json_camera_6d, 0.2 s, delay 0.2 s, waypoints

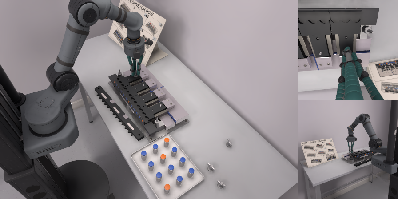R -74 -146 1218, -1 66 75, -96 -23 18, 17. Base. Camera 1746, 1 -66 -75
{"arm": {"position": [-0.074, -0.146, 1.218], "rotation": [-0.292, 0.719, -0.630, -0.956, -0.227, 0.184], "gripper": 0.017}, "base": [0.000, 0.000, 0.000]}

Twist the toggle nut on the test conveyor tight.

{"arm": {"position": [-0.075, -0.142, 1.215], "rotation": [-0.459, 0.662, -0.592, -0.888, -0.357, 0.289], "gripper": 0.000}, "base": [-0.001, 0.000, 0.001]}
